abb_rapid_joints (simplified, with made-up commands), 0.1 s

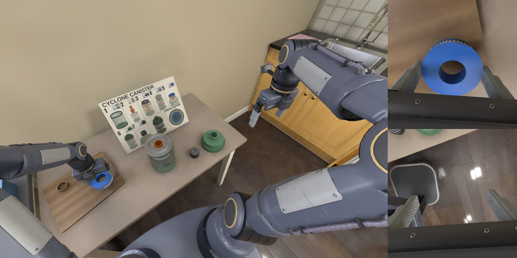R joints 29 -10 3 97 -18 84 -25, 293 -422 354, 0 0 -100, 0 -100 0, 110. L joints -1 41 -10 101 -22 39 11, 474 246 63, 0 0 -100, 0 -100 0, 91. Torso joints 498. Base. Camera 43 -31 748, 59 -26 -76, -40 -92 0
T_ROB_R: MoveAbsJ [29.2,-9.6,3.4,97.0,-17.5,83.9,-25.2], v10, fine, tool0;
T_ROB_R: g_MoveTo 110.0;
T_ROB_L: MoveAbsJ [-1.2,40.8,-9.7,100.7,-21.8,38.7,11.1], v10, fine, tool0;
T_ROB_L: g_MoveTo 90.8;
Set_torso [497.6];
Set_base [0.0,0.0,0.0];

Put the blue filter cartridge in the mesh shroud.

T_ROB_L: MoveAbsJ [-6.3,36.2,-9.0,100.6,-20.7,45.2,14.0], v400, fine, tool0;
T_ROB_L: g_MoveTo 86.9;
